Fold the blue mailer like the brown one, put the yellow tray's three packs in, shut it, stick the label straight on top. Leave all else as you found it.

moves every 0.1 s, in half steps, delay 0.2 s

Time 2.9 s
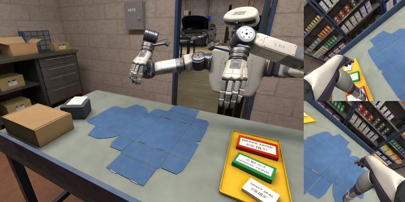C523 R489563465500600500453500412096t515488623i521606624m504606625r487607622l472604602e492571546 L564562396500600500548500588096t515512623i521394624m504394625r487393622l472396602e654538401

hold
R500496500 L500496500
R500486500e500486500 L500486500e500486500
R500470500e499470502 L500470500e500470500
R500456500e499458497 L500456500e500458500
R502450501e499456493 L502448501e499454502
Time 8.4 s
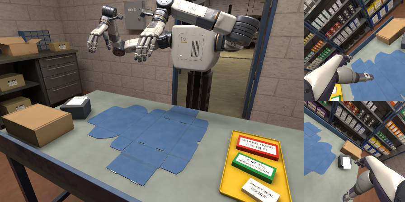C523 R427531511500600500444500417096t515488623i521606624m504606625r487607622l472604602e438539591 L495530434500600500556500583078t570468616i524374613m504376621r486382617l470395602e585507430

Li501497496m501489490r498490490l495493492
Lt489491494i501497496l498497496
Lt495496498
Rt514509502i501506498m500502500
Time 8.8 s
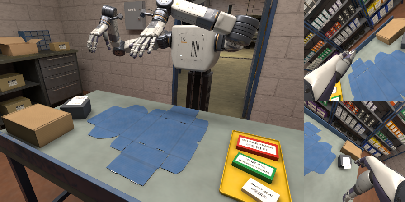C523 R427531511500600500444500417096t515488623i521606624m504606625r487607622l472604602e438539591 L495530434500600500556500583030t560399575i526359600m504348603r482356599l462381590e585507430

Rt545536498i502518491m500514497r499507498l499501499 Lt498499501l500499499
Rt560566481i504527484m500523494r498516493l497504498 Lt499500501l499497496
Rt543587461i505531477m500535485r496531482l493511492 Lt501501500
Rt503583453i503520483m500530483r496525485l489519483 Lt501500500l499497496
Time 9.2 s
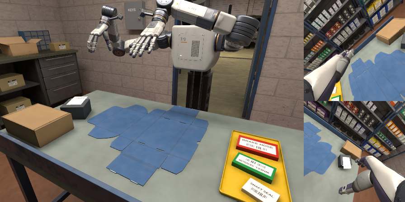C523 R427531511500600500444500417087t558518622i523621617m504619623r487614619l471604603e438539591 L495530434500600500556500583029t556396575i527357597m505347602r482355598l461380589e585507430

Rt480555468i502510490r497520484l492513488
Rt478526486m501511490r499509491l495507492 Lt499500500
Ri501503496r499506494l498503496
R503504499t494503499i500502497r500503497 L501504498500502500500
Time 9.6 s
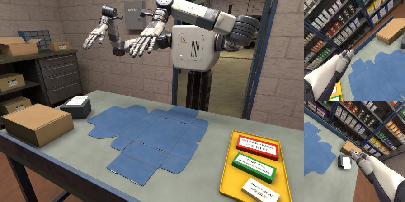C523 R427531511500600500444500417031t565599576i526641600m504648607r483641602l462619590e438539591 L495530434500600500556500583030t557397574i527357597m505347602r482355598l461380589e585507430

R521526497500490500500e507490535 L501536489500512500500
R542554497500480500500e516488562 L504574479500526500500
R555570494500474500500l499503496e519492564 L506600471500534500500
R558574491500472500500e519508547 L506602467500534500500
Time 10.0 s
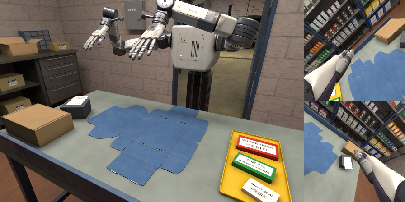C523 R430536511500600500449500414029t556604575i527643597m505653602r483645597l461619590e439538597 L495537433500600500563500577029t555396574i527357597m505347602r482355598l461380588e588511428

R556574490500472500500l499503496e517516538 L502602465500534500500
R555576490498472499500 L499602466500534500500
R553576489498474499500 L497602465500534500500
R553574489500474500500 L497598465502534501500
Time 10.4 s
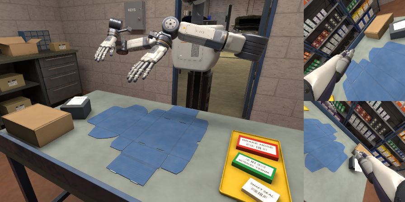C523 R442552509500600500467500405029t556604575i527643597m505653602r483645597l461620589e443540606 L495558426501600500580500560029t555396574i527357597m505347602r482355598l461380588e596524425

R554572487500474500500 L497598462501534503500
R555574485501472498500 L495602462499534502500e514544503
R553574484501472498500 L493598461499532502500e502542505
R551576483500472500500 L491598460500532500500e495544509
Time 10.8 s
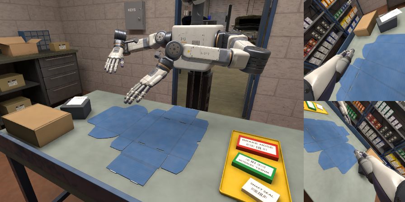C523 R453566506500600500486500401029t556604575i527643597m505653602r483645597l461620589e445544608 L495578418500600500592500539029t555396574i527357597m505347602r482355598l461379588e600535425

R552574481500474500500 L492598462500534500500e489548512
R553574480498474499500 L494598463499532502500e482544513
R551574479498474499500 L496600473499524502500e480548517
R550576481500472500500 L498600486498514499500
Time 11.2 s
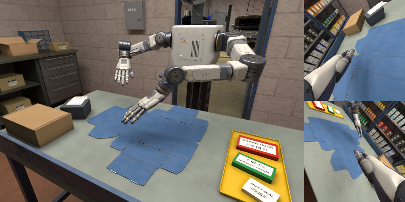C523 R463580503500600500503500400029t556604575i527643597m505653602r483645597l461620589e447552606 L493596411500600501598500519029t555396574i527357597m505347602r482355598l461379588e599542427

R544578480500472500500 L500578496
R537586481500474500500 L501550498
R524596488500484500500 L500530500499500502500
R513600496 L499526502
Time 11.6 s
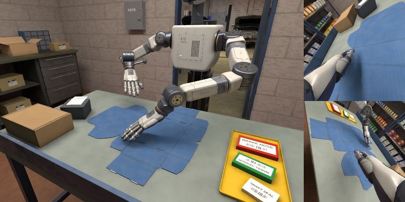C523 R473598498500600500524500403029t556604575i527643597m505653602r483645597l461620589e451565600 L493614408501600500599499510029t555396574i527357597m505347602r482355598l461379588e595552431

R504580500 L502520501m499500500
R500552500
R498532499 Lr501500500
R499526497 Lm500504504
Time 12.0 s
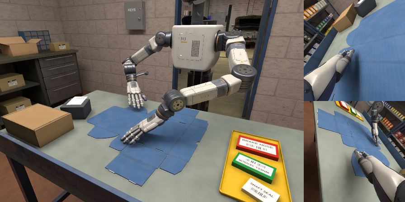C523 R475613498500600500527500404029t556604575i527643597m505653602r483645597l461620589e455570601 L493617409498600499599502510031t555396574i527356596m504343598r482354597l461379588e595554432

R500520500500498500500 Lm500504505
Lm500506507
Rm500497504 Lm500505506
Rm500496505 Li499501501m500507508
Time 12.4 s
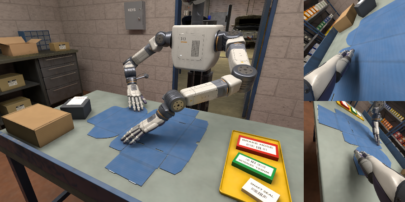C523 R475617498500600498527498404031t556604575i526644596m504657598r482646597l461620589e456571602 L493617409498600499599502510032t555396574i527356596m504343598r482354596l460379588e595555432

Lr500501501
R495506497m500494507 L509508496i499501502
R481506493i501500501m500494507 L529508488m500507508r500501501
R469506486r500499501 L547508481m500508509r500501501
R462506483m499493508 L556508479i500501501l500501500
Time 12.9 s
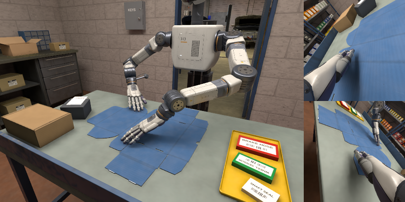C523 R474617497500600497528497404031t556604575i527644596m505656598r483646597l461620589e456571602 L494617408498600499599503510031t555396574i526356597m504344598r482355597l460379588e597555431

R463506481m498493508r499499501 L557508480m500509510r500501501
R462506478m497492509 L560508483i501500500e549490491
R461508476i500501498m497492509 L563510487i501500499m500509510l499496495
R455508468i500501499m496491509 L568510490m501510510r500499499
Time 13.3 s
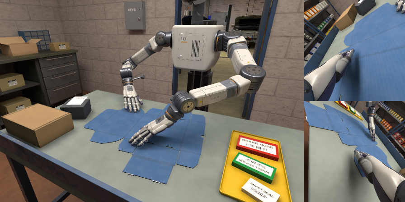C523 R468617494500600497528497404031t556604575i527644597m506656599r482645597l461620589e455572598 L504617404497600499599503510030t555396574i526357597m504345600r483356598l461381590e607554430

R449508463i500501498m496491509 L570510495m501510510
R446508457i500501499m496491510r501500500 L569510501m501510511
R439508451i500502497 L565512508
R434508444i500502497 L560512515
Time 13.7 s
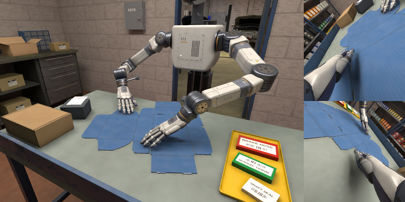C523 R459617487500600497528497404030t556604575i527643597m505655600r482645598l461620589e453573591 L517617403497600499599503510030t555396574i527357597m505346601r482355597l460379588e619553429

R433508437i500502497m497490510 L552510517m500510511
R435508429i500502498 L542510515m500510511
R440508423i500502498m496490510 L535512511m499510510
R449510418i500502497m496490510 L530512506m499511511
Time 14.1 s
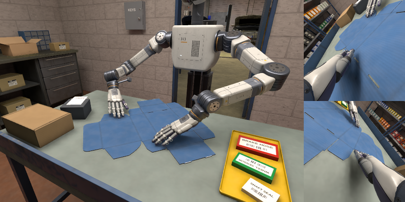C523 R448617477500600497528497404030t556604575i527643598m505655600r483645598l461620589e452575580 L526617405497600499599503510030t555396574i527357596m505346601r482355597l460379588e628552430

R465510433 L524512501m498511511
R481510463 Lm498510510
Ri500502498
R496510500i500502498m495490510
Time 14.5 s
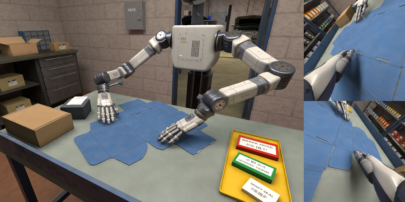C523 R439617461501600497528497404030t556604575i527643597m505654601r483645598l460620588e453575561 L532617407497600499599503510030t555396574i527357596m506346601r482355597l460379588e634552431

Ri500502497 Lm498511511
L505510498m498511511
R495510488 L513510500m498512511
R497512474l500502497 L523512503m498512511
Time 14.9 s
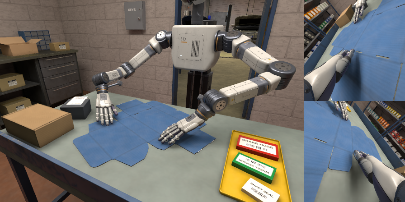C523 R438617460500600497529497404030t556604575i527645596m505653602r483645598l460621588e453575561 L532617407497600499599503510030t555396574i527357596m505346601r482355597l460379588e634552431

R500512455i500502498 L531512500l500501500
R504512444m495491509 L536512496m499512511
R502510434 L532512489m499512512
R502510429i500501498m496491509 L526512484m499512512l499496495
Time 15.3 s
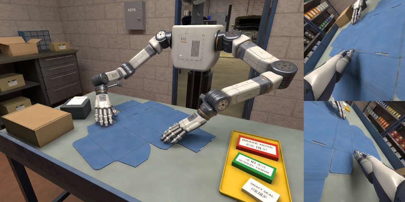C523 R439617454500600496528496404029t556604575i526644597m504653602r483645598l461620588e454574553 L536616408497600499599503510029t555396574i527357596m504347602r482355597l461380589e638551432

R498512434i500500499m497491509 L517512480
R495510444i500499500 L512512477m499511511e494492495
R496498464i500499501m499492509 L508500484
R496482485 L505482489
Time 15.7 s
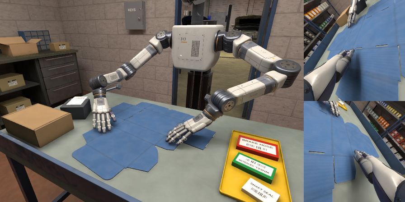C523 R439616441500600497528497404030t556604575i527644595m502653602r483645598l461620588e457571539 L540616405497600499599503510029t555396574i527357596m504347602r482355597l460380589e639550432

R496448498m499493507 L504448496
R497416501m499494506 L503416499
R498424499m502503496 L499426502m500497497
R502464501m503508492 L501466503m501492492
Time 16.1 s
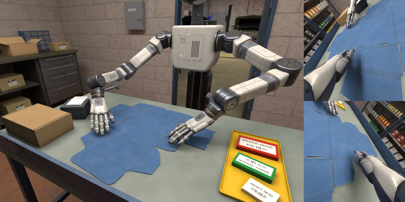C523 R439612438500600499528499404026t556604575i526644596m502646610r483645598l461620589e457569537 L541612403499600500600501510025t555396574i527357596m503356611r482355597l460379588e640547432

Rm502508491 Lm501491491
Rm501505495 L499502497m501493493
R498502499
Lt502501501i499501502m500499499
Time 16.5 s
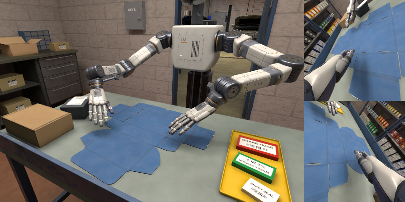C523 R439602438500600500527500404029t556604575i526644596m504652603r483645598l461620588e455565537 L541603403500600500599500510028t555396574i527357596m504349604r482355597l460379588e641544431

Lt517516510i496508510m500519515r500506506
Rm500500499 Lt522544528i492517517m499567523r502543523l502516512
Lt504573543i490532523m501600493r505588509l510557514
Rm500500499 Lt462590541i492525516m502586457r507593470l517578487
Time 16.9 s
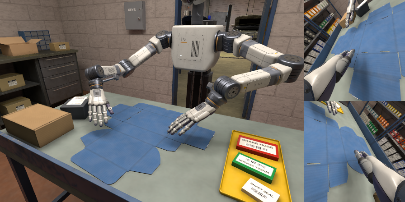C523 R439602438500600500527500404030t556604575i526644596m504654602r483645598l461620588e455565537 L541603403500600500599500510030t560399576i526358599m504351606r482356598l460379588e641544431

Lt442577524i496520510m502544451r506561451l514563458
Lt455543507m501510472r503520462l512525457
Lt478522497l506503481
Lt490509497r500501493l502500495
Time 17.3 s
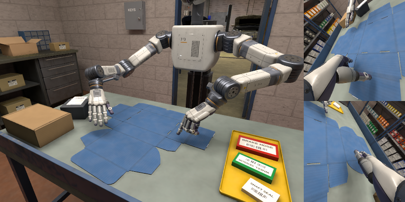C523 R439603438500600500527500404030t556604575i526644596m504653601r483645598l461621588e455565536 L541603403500600500599500510059t532499626i516393623m506456578r490459577l477461572e641544431

Rt502499500i500499502m500499501 Lt494505498r500500495l501499497
Rt517484510i496491510m500486512r500494506 Lr500499497
Rt522456528i492478519m499433523r501461522l501484511 Ll500500499
Rt503426544i490469523m501399494r505414510l509444514 Lr500500499
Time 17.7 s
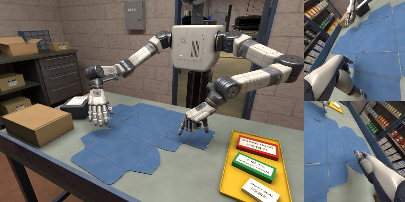C523 R439603438500600500527500404030t556604575i526644597m504653602r483645598l461621588e455565536 L541603403500600500599500510071t517512623i515395624m506456575r490460568l479461561e641544431

Rt462410542i493476515m502411459r507405468l517421487
Rt441423523i496481509m503455451r506437448l515438460
Rt452454506l512474459
Rt475478497l505497482
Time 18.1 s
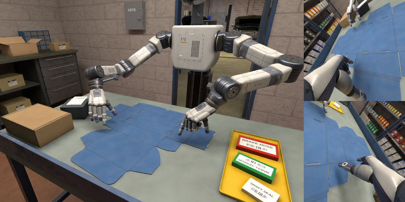C523 R439603438500600500527500404034t565536618i517615620m505554602r487560609l466565602e455565536 L541603403500600500599500510071t516512623i515395624m506456575r490460566l479461560e641544431

Rr500500495l502500494
Rt496497499r500500498l501500497
Rl500501497
Rt499500500
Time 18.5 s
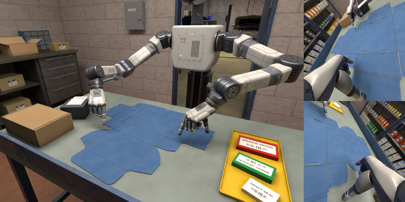C523 R439603438500600500527500404069t517489623i515601625m506544575r490540567l479538562e455565537 L541603403500600500599500510071t516512623i515395624m506456575r490460566l479461560e641544431

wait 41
R502500501t500501500i500499500 L498500499500502500500t499498501i499501500
R504496506496494498500t500511501i500489500 L488498494501506503500t499484501i499512501
R505492512495488497500t500511501 L476496486501512507500t500482498i500512501
R504492515493484496500t500513500 L469494482503516508500t500486497i500512500
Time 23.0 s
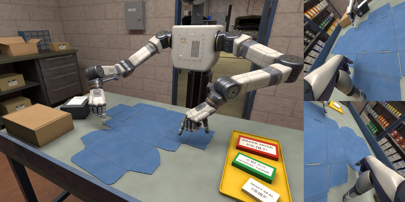C523 R439602438500600499529499404064t515491624i515597626m506544575r490540566l479539559e455566537 L540603403499600500600501508065t515508624i515399625m506456575r490460566l479461560e640544431

R504494515493484496500t500511494i500492489 L469494482503516508500t500491491i500511490
R504500513492484494500t500513487i501488482 L469496482501516507500t501489485i501512484
R505506512492484494500t501512484i501490484 L471496483500516509500t500491488i501511484
R506512510494484495500t500506490i500498492 L471494483500516509500t500495492i500502493
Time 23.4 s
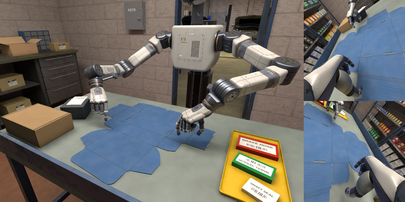C523 R440601441503600495538494408043t515506622i515584621m506544575r490540566l479539559e454566539 L534602400494600502600506499040t515491618i515416621m506456575r490460566l479461560e635546430

R505514507493482496500t500503495i500501500 L469494482502516510500t499500499i499499500
R504514504493482496500t499504499i500496500m500500498r500500499l500500499 L469496482503516508500t500496499i500504500m500500498r500500499l500499499
R504514502493484496500t500502498i500498499m500500499r499500500l501500500 L471498483501516507500t501499499i501503498m500500499r500499500l500499500
R504514502494484495500t500505499i501494498m500500499r500500499l500500499 L471500481501516507500t501494499i501506498m500500498r500500499l500500499e454504497
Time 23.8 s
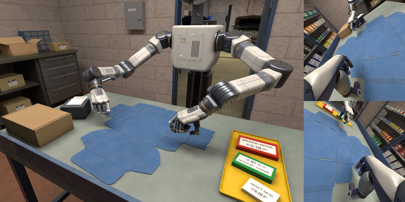C523 R441604442507599490550487414030t516516608i516578609m506544574r490540566l478539559e455568540 L527601396488599504598513486030t515484608i515421610m506456574r490460566l479461560e626550429

R504514502494484495500t501500498i500501499m500500501r500500501l500500501 L471504481500516509500t501488497i502511496m500500497r500500497l500500497e452506498
R503514504493484496500 L474512485500516509500t500501499i500499499m500500501r500500501l500500501e453510501
R503514504493484496500 L480522490501516507500l500500501
R503514504494482495500 L489528495503516508500r500500502
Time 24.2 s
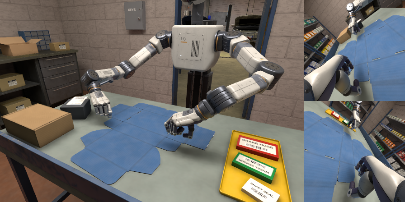C523 R442606443512598486558482421027t516518607i516576607m506543574r490540566l478539560e456568538 L521601392483598506595518475016t517475606i517431607m506456572r490460564l479461558e616551428

R502514501493482496500 L496534498503516508500
R503514504493484496500 L499536502500516509500
R503514504493486496500 L501536503501514507500
R503514504497490496500 L501528503500510504500
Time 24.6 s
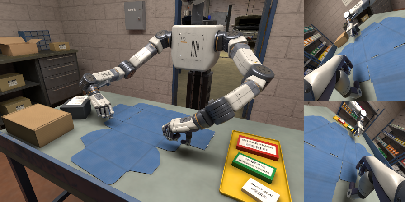C523 R443609443517597483567476430028t516517606i516577607m506544574r490540567l478539560e457567535 L519608392478597509590524464027t516483606i516424607m506456574r490460566l478461559e609555430

R500514500 L502518501
R500514500 L500514500
R500514500 L500514500
L500510500
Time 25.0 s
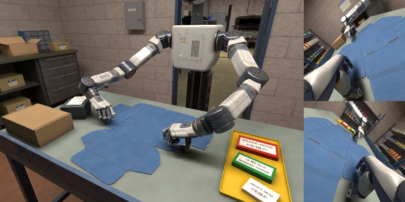C523 R443612443519597482569474433028t516517606i516577607m506544574r490540567l478539560e458567533 L519612392476597510588526460027t516483606i516424607m506456574r490460566l478461559e606557431

R500508500500500500500
R501508498t500499500
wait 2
R513508491 L486510511
R525506486 L474506520
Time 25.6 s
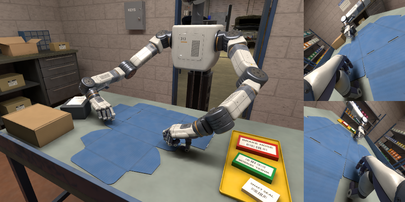C523 R443612444518597482570474433027t516518606i516577607m506544574r490540567l478539560e458567533 L520612392477597510588525460027t516482606i516424607m506456574r490460566l478461559e606557431

R525492486 L476492521
R516476490t501500500 L484476514
R517462488 L482462513
R521456486t501504499 L478456516e506482492
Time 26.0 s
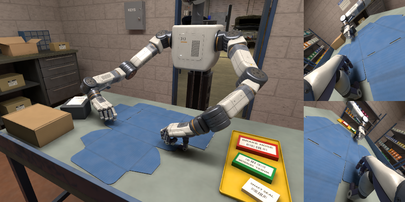C523 R446612442518597483570475433030t515515607i516577607m506544574r490540567l478539560e459568533 L517612394477597509589525460029t515485607i516424607m506456574r490460566l478461559e606558431

R526458484t501505498 L474458520t501495498e502482492
R531464480t502506497 L470464523e498486495
R534472477t502507497 L465472525t502494497
R538482474t502506498 L461480528t502494498
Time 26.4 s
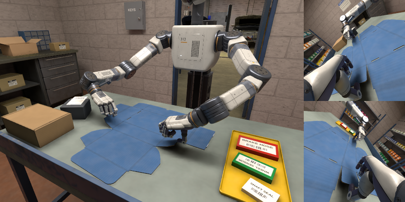C523 R448602441518597482570475433031t515514607i516577607m506544574r490540567l478539560e457566534 L515603396477597509588525460031t515486607i516424607m506456574r490460566l478461559e607553429

R540490473 L459488528t502495498
R539498472 L459496528
R537504472 L458502526
R536508473t503497501 L460506527t503502501
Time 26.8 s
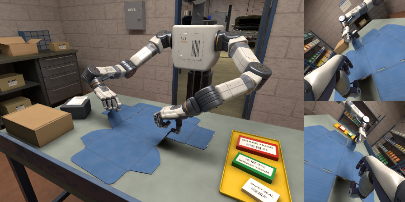C523 R454595437518597482570474433024t515521605i516577607m506544574r490540567l478539560e458566531 L509596400476597509588525460023t515479605i516424607m506456574r490460566l478461559e605551429

R539512472t502496502 L461512525t502504502
R538516474t502495502 L463516524t502505502
R535520475t502493502 L463522524t502507502
R531528478t502492502e513508491 L467530521t502509502e479508505
